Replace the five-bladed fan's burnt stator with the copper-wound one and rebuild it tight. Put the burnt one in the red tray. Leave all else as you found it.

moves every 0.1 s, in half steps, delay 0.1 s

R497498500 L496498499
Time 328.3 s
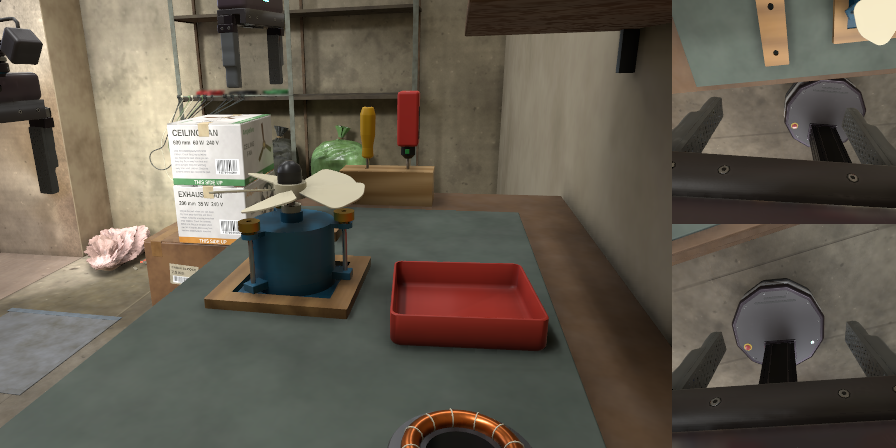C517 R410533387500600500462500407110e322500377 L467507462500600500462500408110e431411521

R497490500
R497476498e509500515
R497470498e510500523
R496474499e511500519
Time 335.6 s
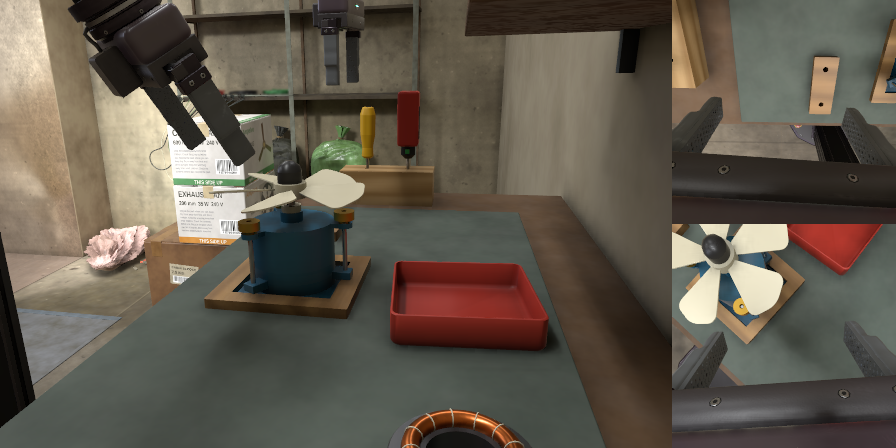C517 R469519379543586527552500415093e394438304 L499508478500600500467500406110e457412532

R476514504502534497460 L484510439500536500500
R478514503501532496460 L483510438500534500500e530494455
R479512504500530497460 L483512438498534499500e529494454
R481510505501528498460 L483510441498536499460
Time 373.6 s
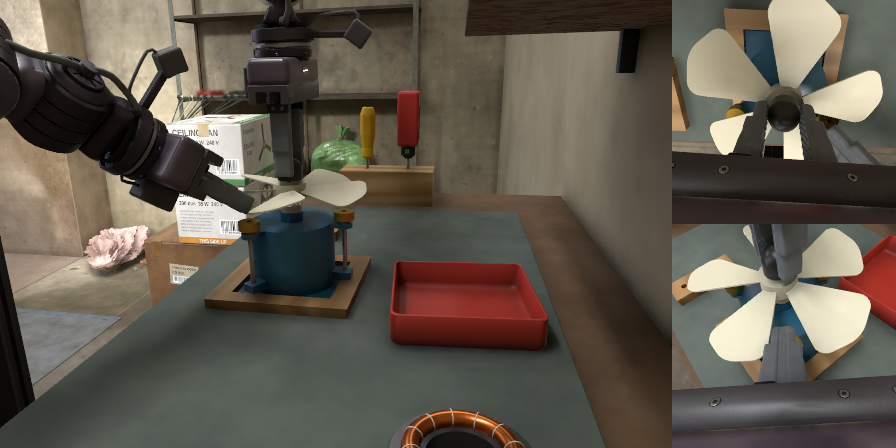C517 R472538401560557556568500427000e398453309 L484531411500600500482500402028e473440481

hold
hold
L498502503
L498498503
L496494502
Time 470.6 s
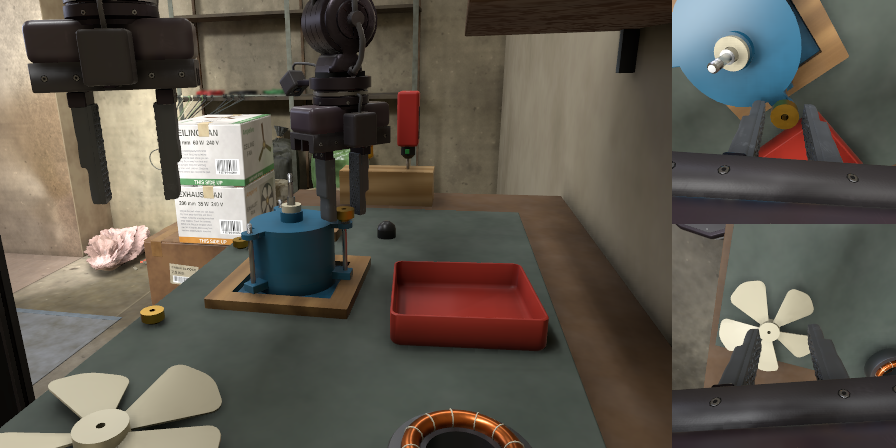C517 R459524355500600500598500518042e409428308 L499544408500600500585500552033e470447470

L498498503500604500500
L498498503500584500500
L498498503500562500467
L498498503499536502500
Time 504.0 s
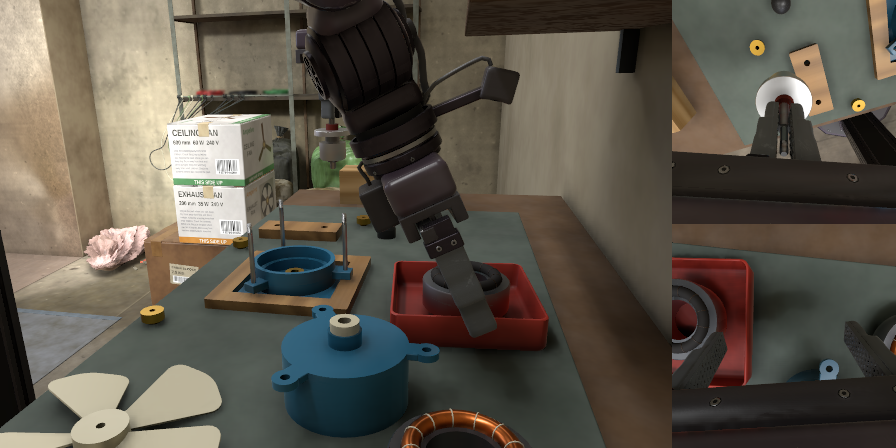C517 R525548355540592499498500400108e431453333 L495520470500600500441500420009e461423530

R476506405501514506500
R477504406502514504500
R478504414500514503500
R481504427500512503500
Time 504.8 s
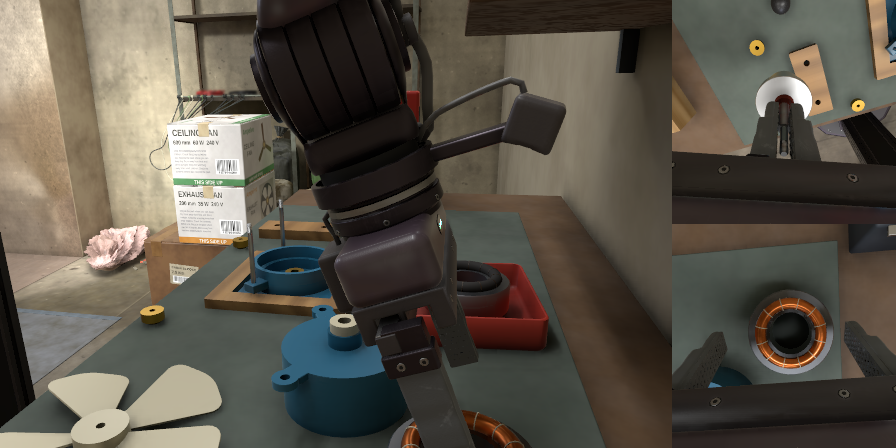C517 R517551321534594493479501402108e425452325 L495520470500600500441500420009e461423530

hold
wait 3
R496498502
hold
R496498502
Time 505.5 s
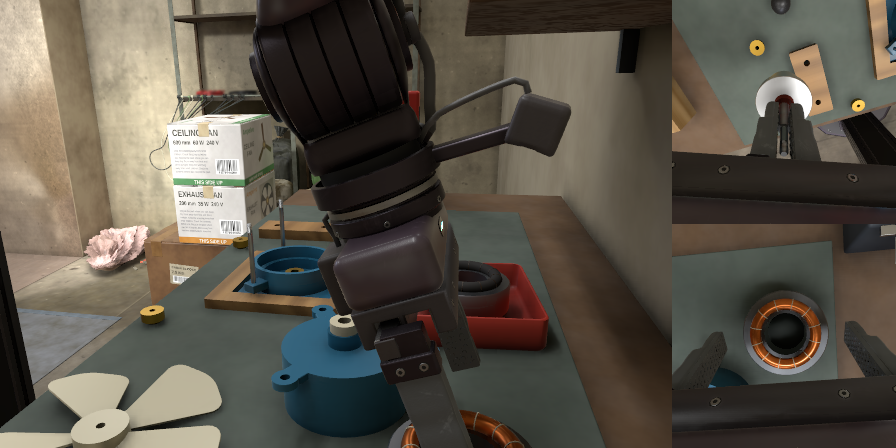C517 R517551321534594493480500402108e425452325 L495520470500600500441500420009e461423530

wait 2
R500516500
R501534498
R500536500
R500528500498500499460
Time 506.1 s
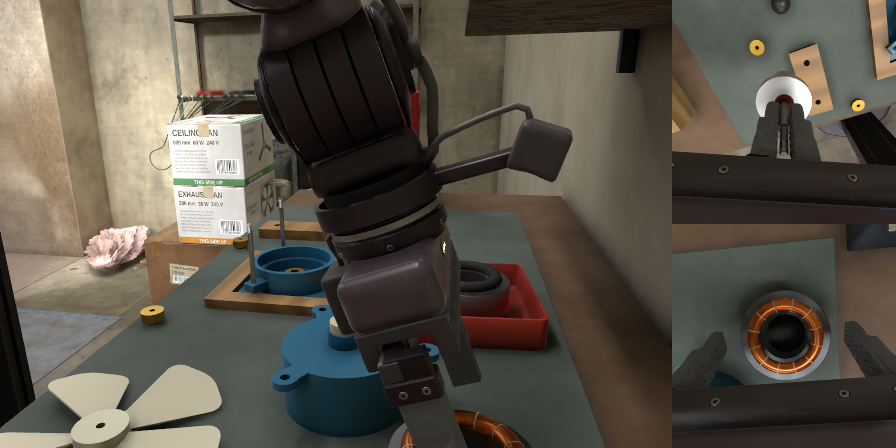C517 R518556321533594493480500402108e428455330 L495520470500600500441500420009e461423530

R497516500498500499460
R494504501500500500460
hold
hold
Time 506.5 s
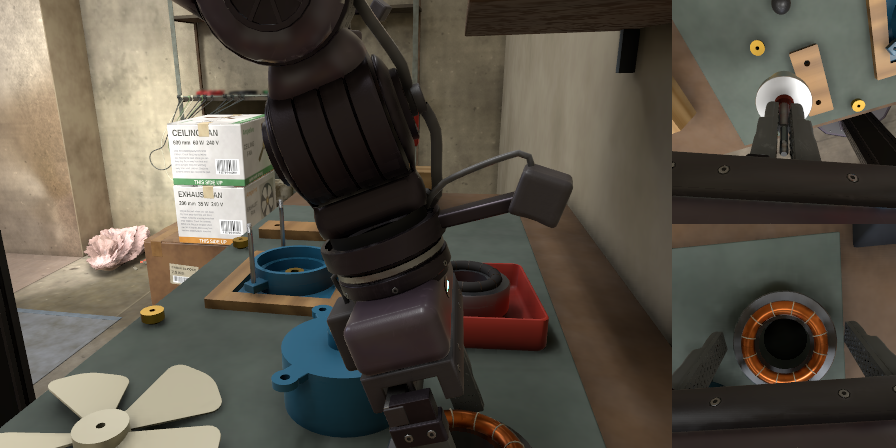C517 R518560321534594493480500402102e429456332 L495520470500600500441500420009e461423530

R496496502500500500460
R496496502500500500490
R496496502500500500490
R496496502500500500490
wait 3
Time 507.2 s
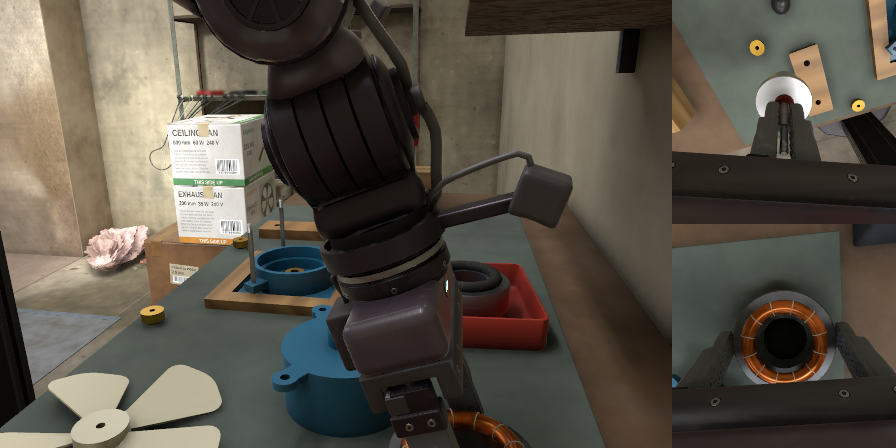C517 R518560321534594493479500402091e429456332 L495520470500600500441500420009e461423530

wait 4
R495470506500492500500
R493444512500486500500e491466470
R488420529500482497500e480456454
R474412556498478499500e477458454
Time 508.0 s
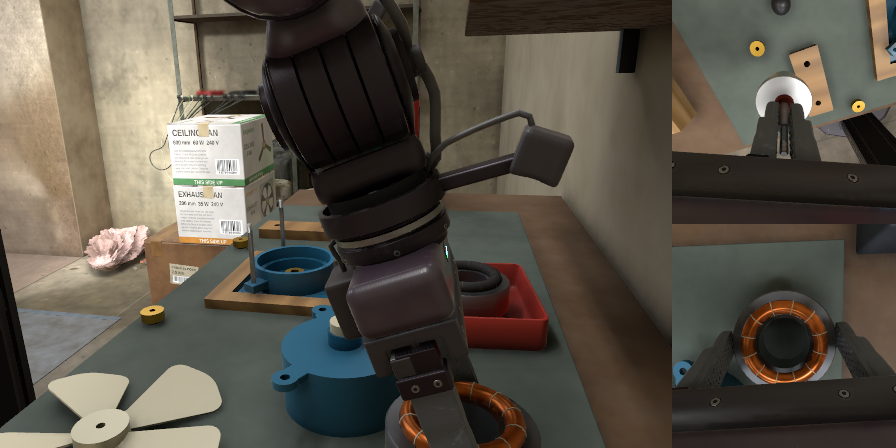C517 R517553323534594496487500401091e427453328 L496520470500600500441500420009e461423530

R468420577500476500500e480468467
R465438587501474498500e484478478
R464452594501474498500e494484488
R466458595500474500500e501486496
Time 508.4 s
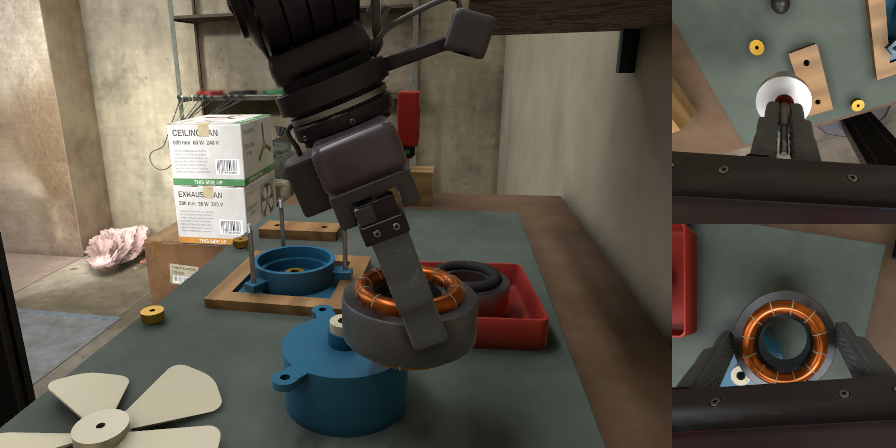C517 R509538342534594503508500400091e419444317 L495520470500600500441500420009e461423530

R465464597501474498500e504494501
R461470599501474498500e505500504
R458474599500474500500e513500510
R459476600500474500500e519500515
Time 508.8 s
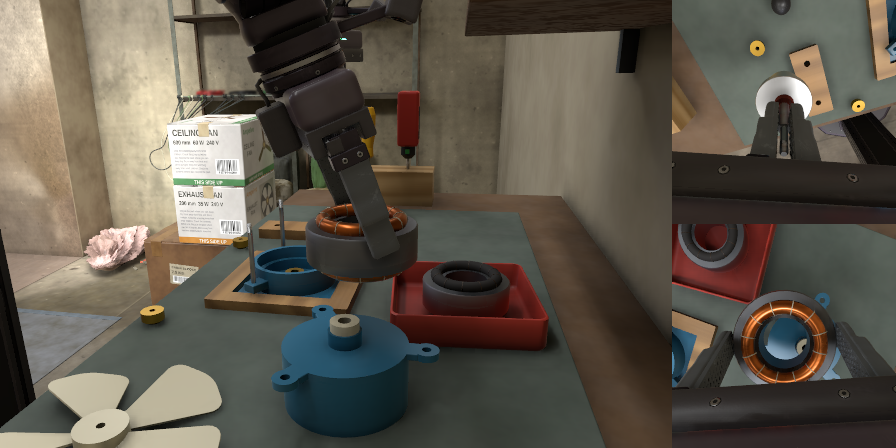C517 R502532364532594509528500404091e420443317 L495520470500600500441500420009e461423530

R461480599501476498500e522500517
R461484599501476498500e526504523
R459486598500474500500e529506528
R458490599500474500500e531508532
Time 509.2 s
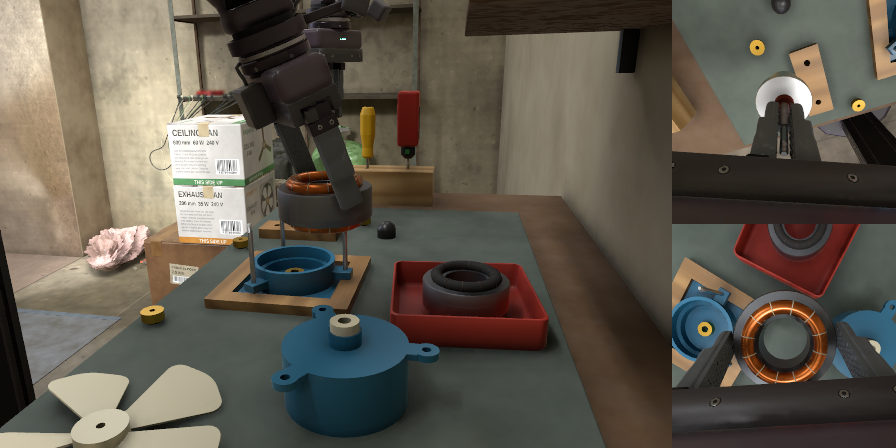C517 R494530386530594515546500411091e424444321 L495520470500600500441500420009e461423530

R458496596500476500500e533512536
R459500595503476500500e532514540
R465504584501478498500e529512538
R470512568501480498500e524514537
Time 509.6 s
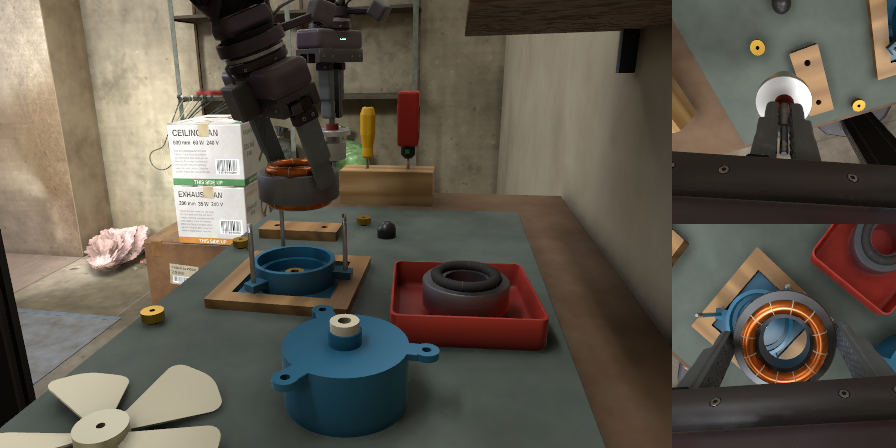C517 R486531407527594521561500421091e431447329 L495520470500600500441500420009e461423530

R479528540500484500500e513518525
R490538513500488500500e505518517
R494544501500488500500e500516510
R495546496501486498500e500518513
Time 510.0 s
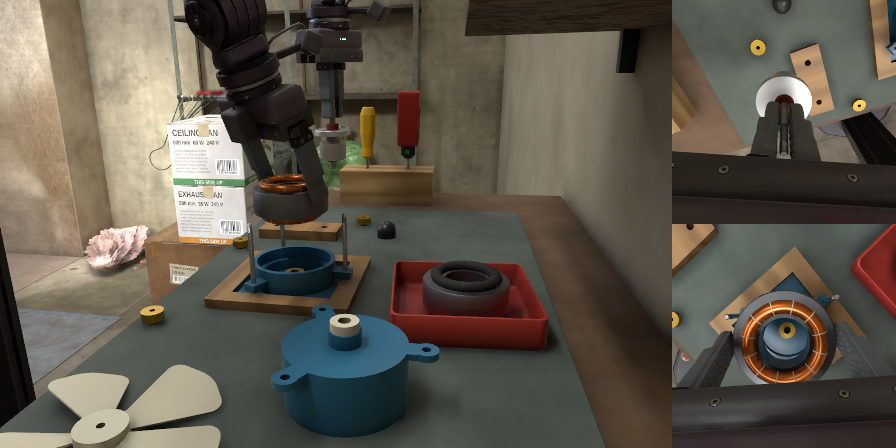C517 R484540413524594523570500429091e432451333 L496520471500600500441500420009e461423530

R494540498501488498500e500514510
R494528498500492500500
R496512499500496500500
hold
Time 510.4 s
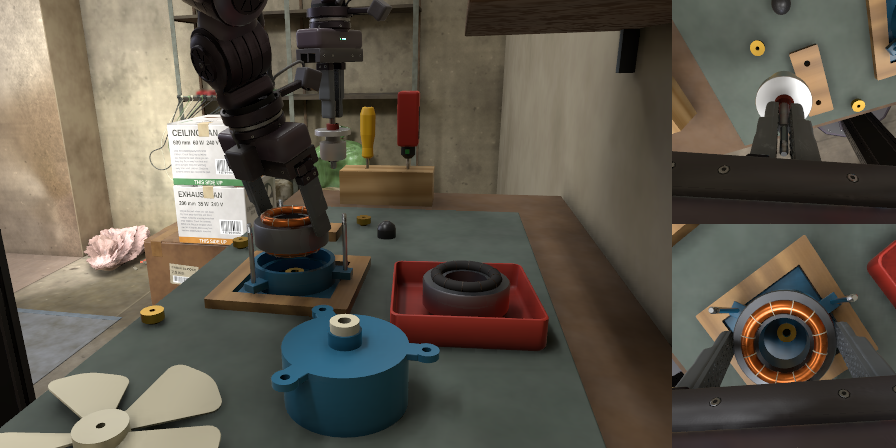C517 R483548413523594525575500433091e432454334 L496520470500600500441500420009e461423530

hold
hold
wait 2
R498494493
hold
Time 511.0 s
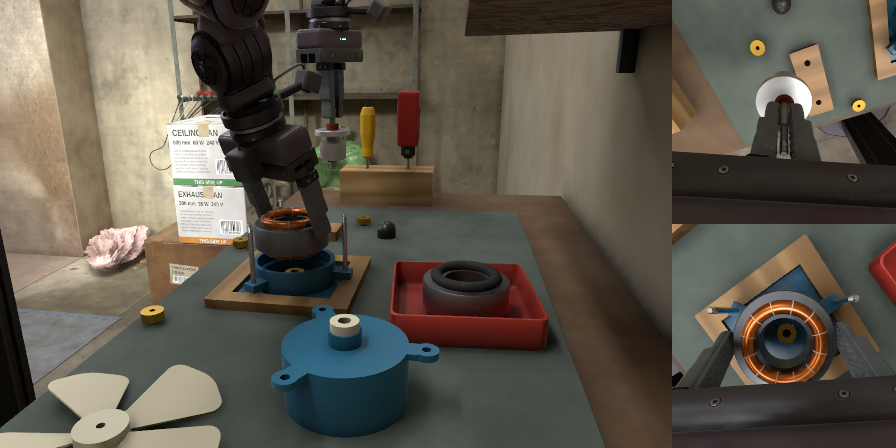C517 R484548412523594525575500433091e432454334 L495520471500600500441500420009e461423530

hold
hold
R497504500
R499516502
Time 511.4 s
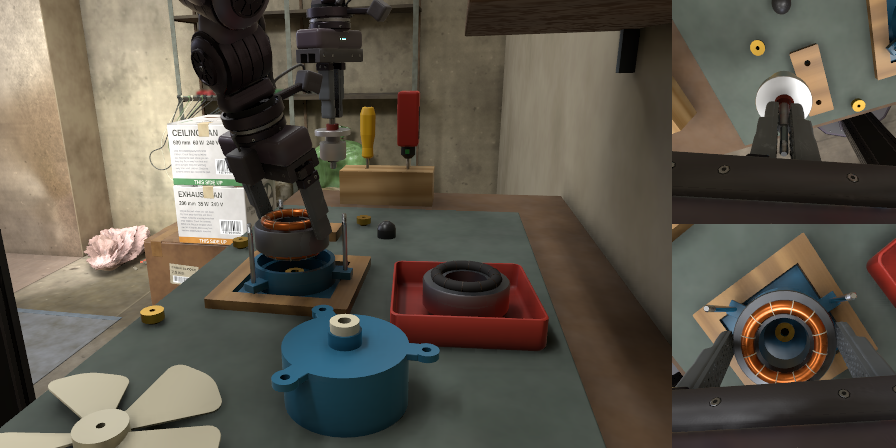C517 R484549412523594525575500433091e432454335 L495520470500600500441500420009e461423530

R497516500
R496508499
R496504499
R496506499
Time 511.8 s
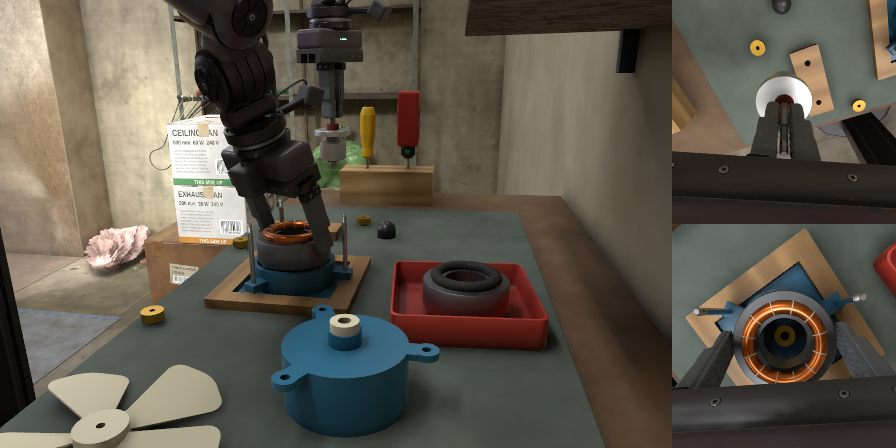C517 R484553413523594525575500433091e432456336 L496520471500600500441500420009e461423530

R494506498
R495506496
hold
hold
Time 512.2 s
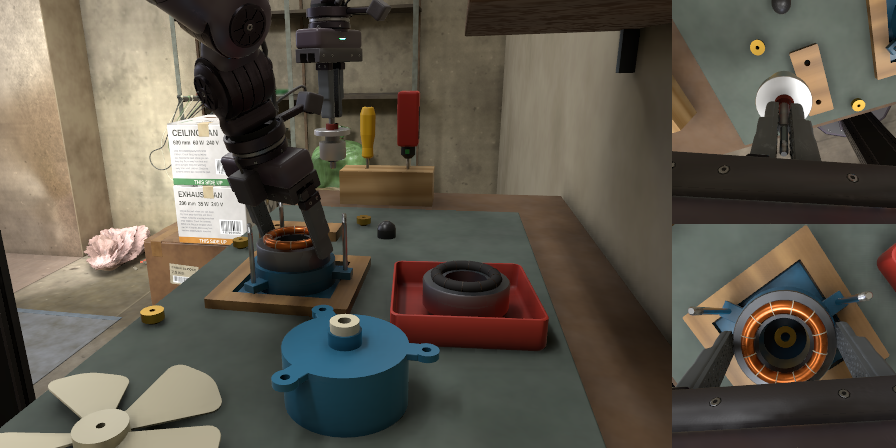C517 R484555413523594526575500433091e432457336 L495520471500600500441500420009e461423530

R497500498
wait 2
R497506498
R497512498
R497514498
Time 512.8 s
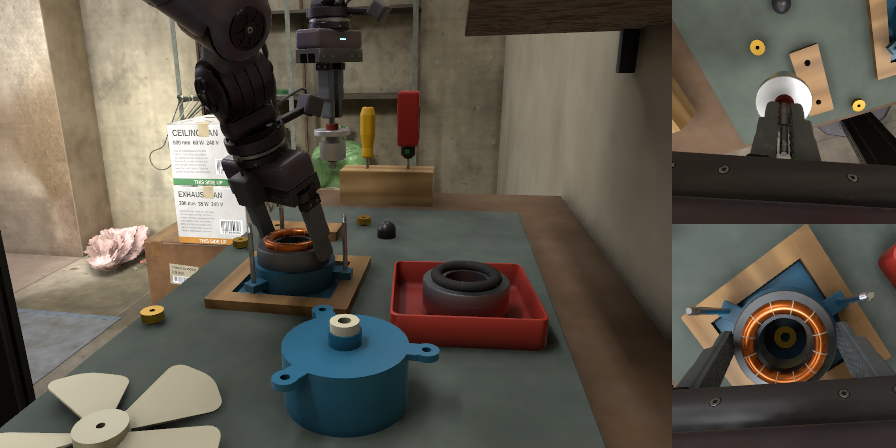C517 R484556413523594526575500433091e432458337 L495520471500600500441500420009e461423530

R497514498
R497510498
hold
hold
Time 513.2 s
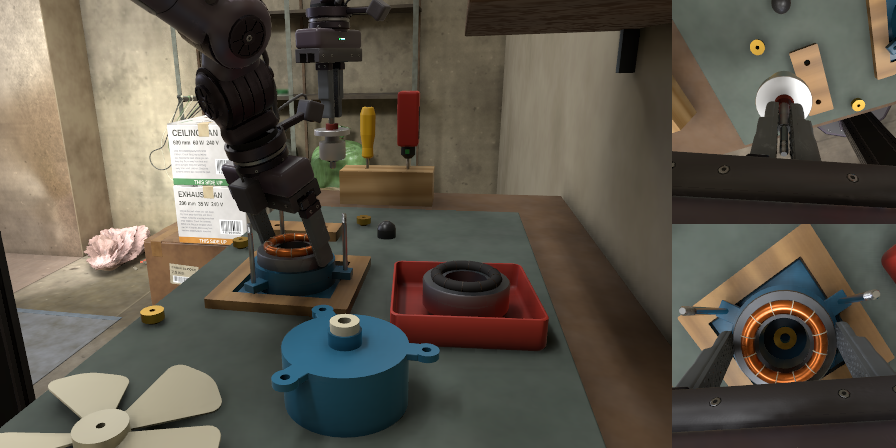C517 R484557413523594526575500433091e431458337 L495520470500600500441500420009e461423529

R497500498
R497500498500500500517
hold
hold
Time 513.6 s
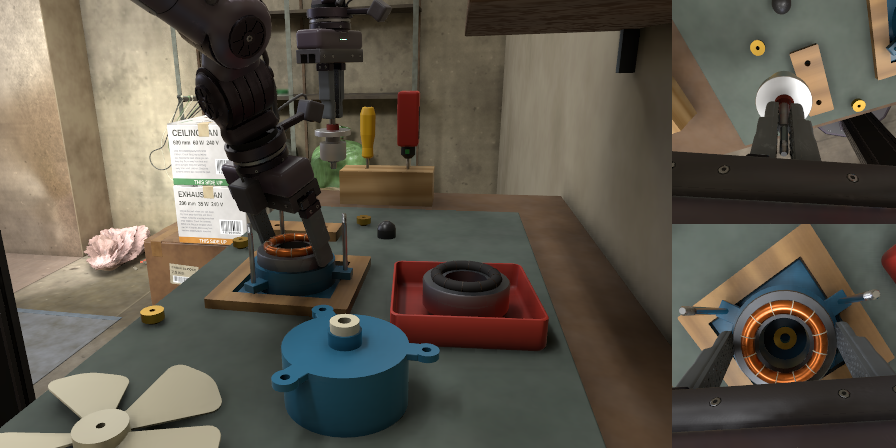C517 R484557413523594526575500433091e431458337 L495520470500600500441500420009e461423530

hold
hold
hold
hold
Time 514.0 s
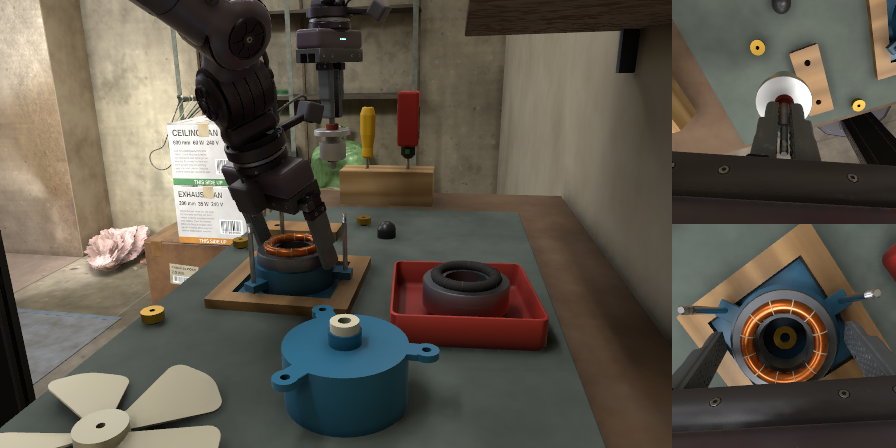C517 R484557412523594526575500433108e431458337 L495520471500600500441500420009e461423530

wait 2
R498476499 L491496473500502500500
R498456496498498499460e507476491 L486498443
R501456486497492500460 L481498414
R501466473496486505460 L479498397
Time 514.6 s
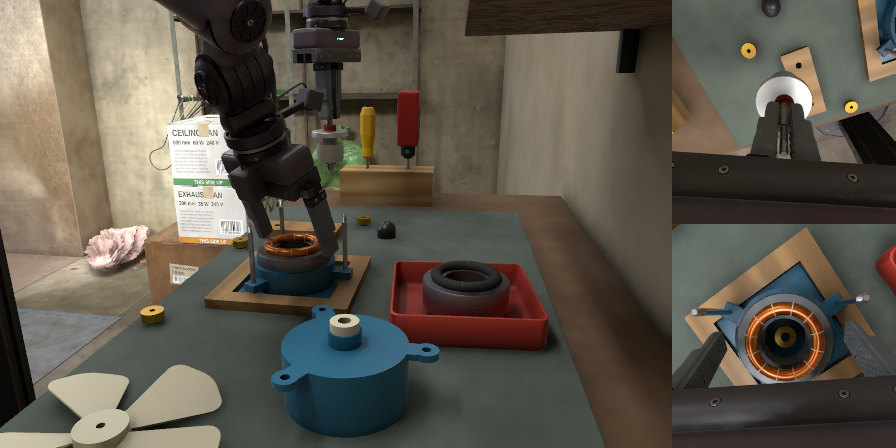C517 R484551412523594525576499435108e432454335 L494521463500600500440500420009e465424522

R507474452493478505500 L477500393e540506417
R512482436491472505500 L476504395e538508410
R514488430491470505460 L477506396e531512405
R514492427491470505460 L476508395e521518405
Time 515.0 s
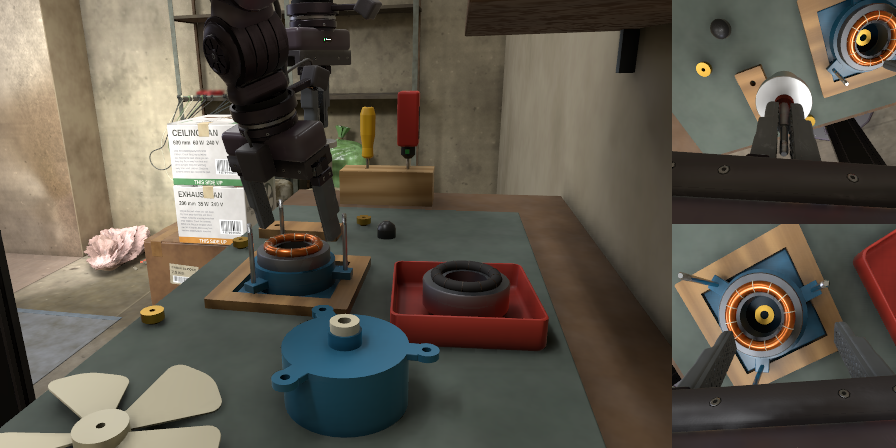C517 R486547403515596524585500447083e433449332 L490521442500600500440500420009e471425508

R514494427488470506500 L476512397e514520404
R515496426486468505500 L477518403e508520402
R517496427488468503500 L481528421e501522414
R515498426488470503500 L486534443
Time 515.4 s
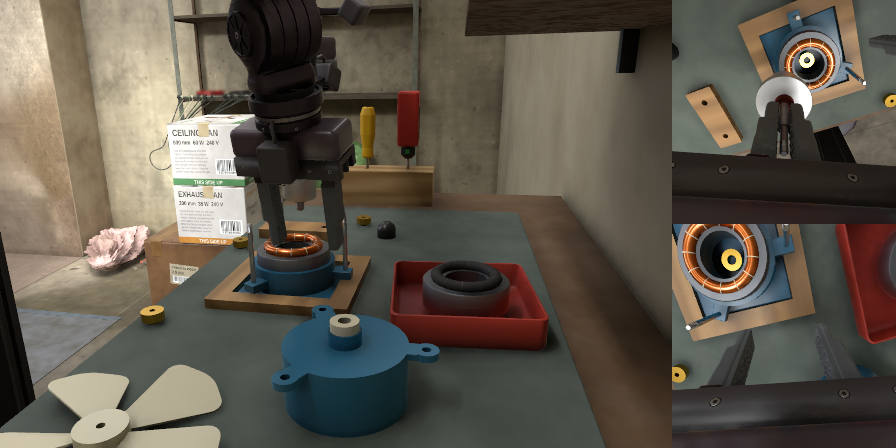C517 R490546384505598518596500472043e434442331 L484526417500600500440500420009e475431482

R516498428489470501500 L492534471
R516500431489468501500 L495532496
R518498428487468500500 L498518506
R517498430487470500500
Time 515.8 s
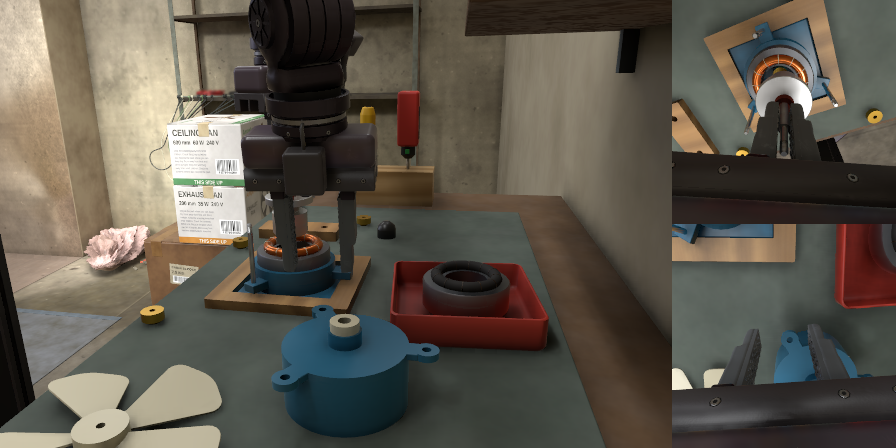C517 R494546369501599511600500492043e435439331 L483534411500600500440500420009e474434478

R515498436488474499500
R513498444490476497500
R508500458491482498500
R505498474494488501500
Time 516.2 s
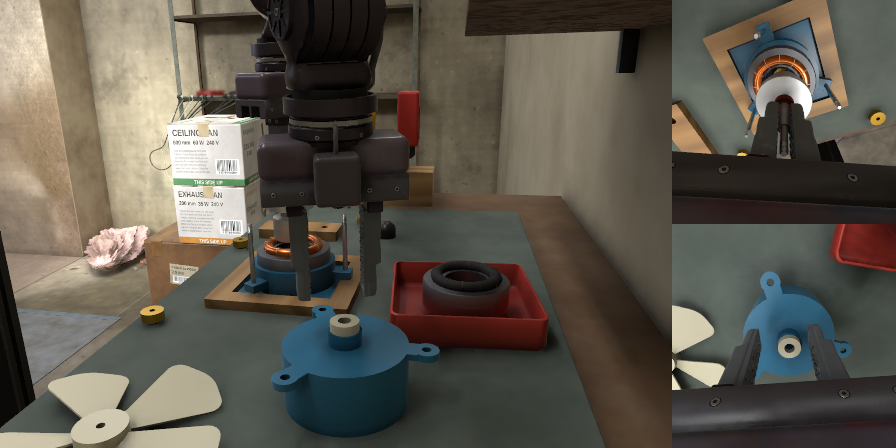C517 R498546353500600502599500515043e437436333 L483534411500600500440500420009e474435478

R501498488
R500498497498500499500
R496498502
hold
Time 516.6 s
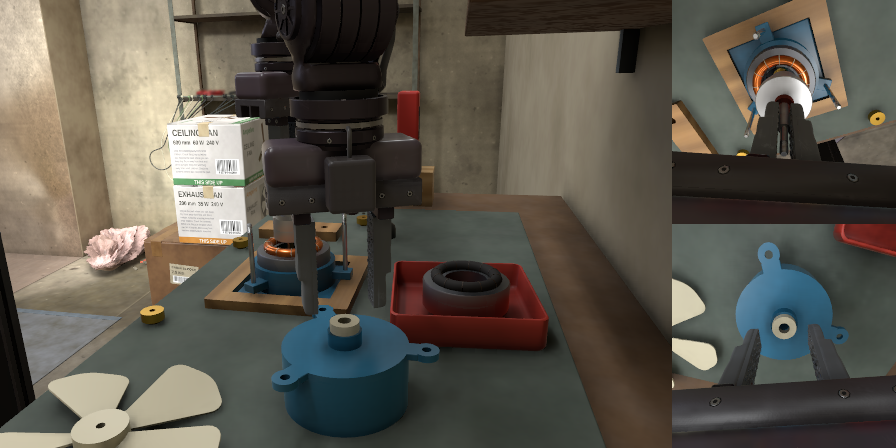C517 R499546350500600500598500519043e437436333 L483534411500600500440500420009e474435478

hold
hold
R496498505 L499496504
L498498506
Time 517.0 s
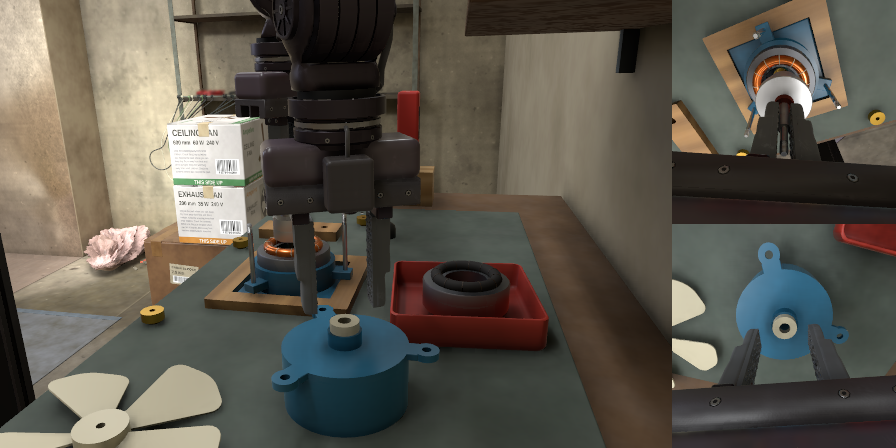C517 R499546350500600500598500519043e437436333 L483534411500600500440500420009e474435478

R496498505
L498496503
hold
hold
L498500503
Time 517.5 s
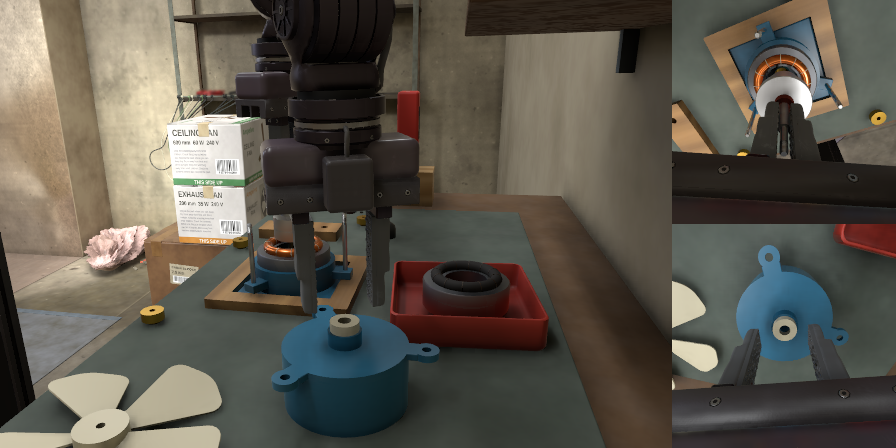C517 R499546351500600500598500519043e437436333 L483534411500600500440500420009e474435478

L499504504
R498498503 L502506504
L500506503
L498506503
